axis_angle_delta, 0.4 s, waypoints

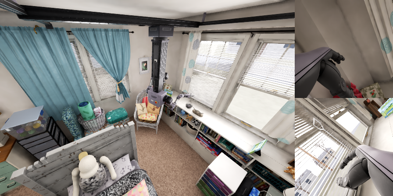R 658 -343 310, 100 -1 0, -1 -100 0, 58, tips 15 27 125, 22 64 126, 5 136 116, -11 55 121, -30 56 110. L 516 356 826, 42 -15 -89, -90 -12 -41, 96, tips 15 12 123, 26 -105 124, 5 -106 125, -16 -106 122, -40 -102 103. Base. Camera -1207 -879 1318, 62 57 -54, 68 -74 0

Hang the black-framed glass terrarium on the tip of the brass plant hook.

right position: 0.0 0.0 0.0; rotation: -0.52 0.66 0.53 0.8; gripper: 4.8; thumb: 0.0 0.0 0.0; index: 0.0 0.0 0.0; middle: 0.0 -2.2 1.0; ring: 0.0 0.0 0.0; little: 0.0 0.0 0.0
left rotation: 0.35 0.64 -0.69 0.4
base: 0.0 0.0 0.0
